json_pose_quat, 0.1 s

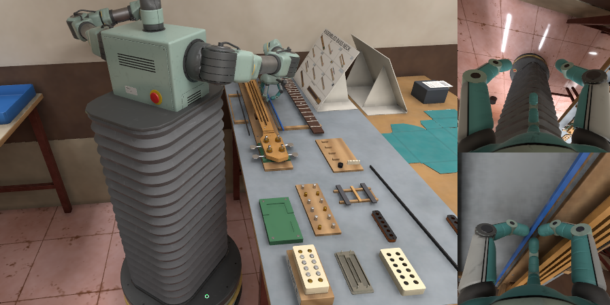R 618 -102 15, -3 4 -100, -60 80 5, 17, tips 0 -17 133, 14 8 133, -14 8 133. L 380 373 188, 0 -1 -100, 98 -18 0, 80, tips 0 48 147, 42 -24 146, -41 -24 146. Base. Camera -761 -766 709, 70 46 -55, 53 -85 -2
{"right": {"position": [0.618, -0.102, 0.015], "rotation": [0.007, 0.318, -0.948, -0.024], "gripper": 0.017, "thumb": [0.000, -0.017, 0.133], "index": [0.014, 0.008, 0.133], "middle": [-0.014, 0.008, 0.133]}, "left": {"position": [0.380, 0.373, 0.188], "rotation": [0.004, 0.768, 0.641, -0.002], "gripper": 0.080, "thumb": [0.000, 0.048, 0.147], "index": [0.042, -0.024, 0.146], "middle": [-0.041, -0.024, 0.146]}, "base": [0.000, 0.000, 0.000]}

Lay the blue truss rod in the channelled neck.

{"right": {"rotation": [0.007, 0.319, -0.948, -0.024], "gripper": 0.015, "thumb": [0.000, -0.015, 0.133], "index": [0.012, 0.007, 0.133], "middle": [-0.012, 0.007, 0.133]}, "left": {"middle": [-0.042, -0.024, 0.146]}}
